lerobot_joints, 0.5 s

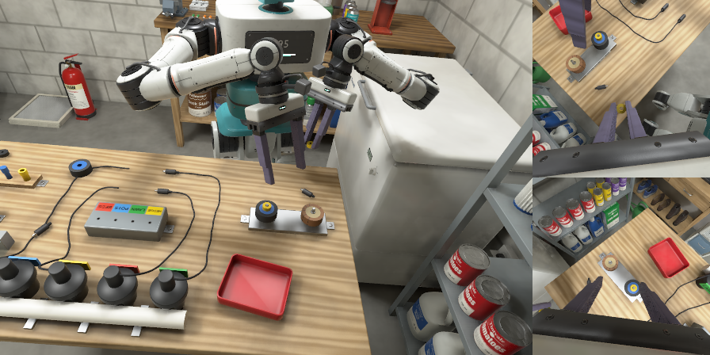R joints 86 29 -67 103 -105 96 45, 518 -71 154, 35 16 -92, 41 -91 0, 85. L joints 73 33 -58 130 -100 100 34, 365 53 112, 20 -28 -94, -82 -57 0, 21. Torso joints 328. Base. Camera 1045 -279 647, -70 22 -68, 23 97 7
{"right_j1.pos": 86.4, "right_j2.pos": 28.9, "right_j3.pos": -66.9, "right_j4.pos": 102.9, "right_j5.pos": -105.2, "right_j6.pos": 96.0, "right_j7.pos": 45.1, "right_grip.pos": 66, "left_j1.pos": 72.6, "left_j2.pos": 32.9, "left_j3.pos": -58.1, "left_j4.pos": 129.9, "left_j5.pos": -100.1, "left_j6.pos": 100.0, "left_j7.pos": 34.5, "left_grip.pos": 16, "t1.pos": 327.5, "forward.pos": 0.0, "left.pos": 0.0, "turn_left.pos": 0.0}

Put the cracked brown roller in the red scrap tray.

{"right_j1.pos": 85.9, "right_j2.pos": 16.0, "right_j3.pos": -71.5, "right_j4.pos": 86.6, "right_j5.pos": -110.8, "right_j6.pos": 90.5, "right_j7.pos": 42.3, "right_grip.pos": 66, "left_j1.pos": 72.6, "left_j2.pos": 32.8, "left_j3.pos": -58.1, "left_j4.pos": 129.9, "left_j5.pos": -100.0, "left_j6.pos": 100.0, "left_j7.pos": 34.5, "left_grip.pos": 0, "t1.pos": 327.5, "forward.pos": 0.1, "left.pos": 0.0, "turn_left.pos": 0.0}
